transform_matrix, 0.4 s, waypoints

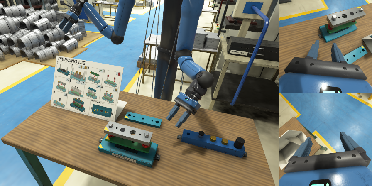R 403 -530 353, 70 -16 -69, -22 -97 0, 94. L 461 397 143, 72 -15 -68, -20 -98 0, 42. Base. Camera 960 608 650, -63 -52 -57, -65 76 3
right matrix: 0.677 -0.225 0.701 0.403 -0.158 -0.974 -0.160 -0.530 0.719 -0.002 -0.695 0.353; gripper: 0.094
left matrix: 0.664 -0.196 0.722 0.461 -0.132 -0.981 -0.145 0.397 0.736 0.001 -0.677 0.143; gripper: 0.042
base: 0.000 0.000 0.000

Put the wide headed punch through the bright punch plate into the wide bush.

right matrix: 0.677 -0.225 0.701 0.403 -0.158 -0.974 -0.161 -0.530 0.719 -0.002 -0.695 0.353
left matrix: 0.643 -0.141 0.753 0.379 -0.091 -0.990 -0.108 0.475 0.760 0.001 -0.649 0.123
